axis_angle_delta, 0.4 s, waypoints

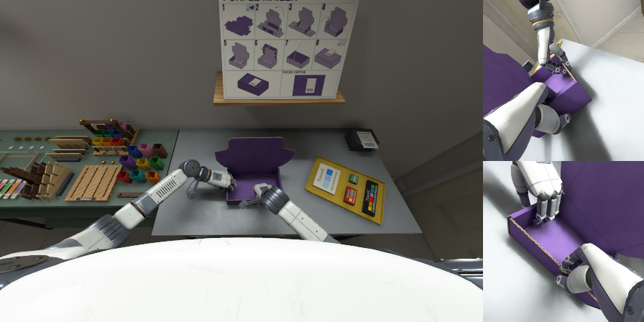R 362 -80 829, -16 -3 -99, 97 19 -17, 0, tips 18 37 125, 23 50 125, 4 48 122, -12 45 121, -28 49 109. L 418 67 821, -1 -20 -98, 4 98 -20, 3, tips 16 -40 123, 18 -58 125, 4 -58 124, -12 -58 120, -29 -58 109. Base. Head 0 57. Camera 119 1 1548, 54 0 -84, 0 -100 0

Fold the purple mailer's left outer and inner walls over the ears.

right position: 5.6 -4.6 -0.6; rotation: -0.25 0.47 -0.85 0.9; gripper: 0.0; thumb: 0.1 3.2 -1.6; index: -0.4 -1.7 -0.8; middle: 0.0 -0.2 -0.1; ring: 0.0 -0.2 -0.1; little: 0.0 0.0 0.0
left position: 5.8 -4.6 -0.2; rotation: -0.43 -0.34 -0.83 0.7; gripper: 0.0; thumb: 0.3 -3.1 -1.6; index: 0.2 2.1 -1.0; middle: 0.1 0.9 -0.4; ring: 0.0 0.1 -0.1; little: 0.1 0.2 -0.1
base: 0.0 0.0 0.0
